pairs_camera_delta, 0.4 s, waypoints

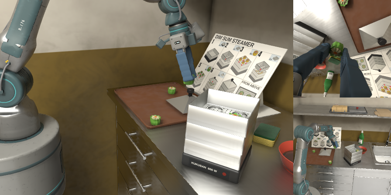R 150 -75 885, 29 92 26, 32 -35 88, 33. Camera 446, 2 -93 -37

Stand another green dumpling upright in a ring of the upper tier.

position x=+46 y=-5 z=-86 rotation rx=-1.2 ry=+5.6 rz=-0.1 grip=-1
